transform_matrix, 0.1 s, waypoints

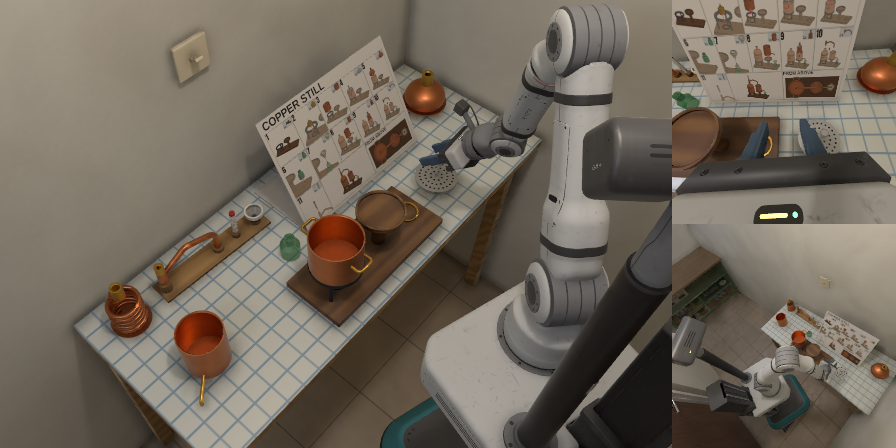R 535 -98 168, 66 28 -70, 37 -93 -2, 44. Base. Camera -214 616 1258, 51 -31 -80, -52 -85 0
matrix: 0.654 0.368 0.662 0.535 0.241 -0.930 0.278 -0.098 0.717 -0.022 -0.696 0.168; gripper: 0.044
base: 0.000 0.000 0.000

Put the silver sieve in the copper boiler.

matrix: 0.685 0.244 0.687 0.548 0.162 -0.970 0.183 -0.142 0.711 -0.014 -0.704 0.141
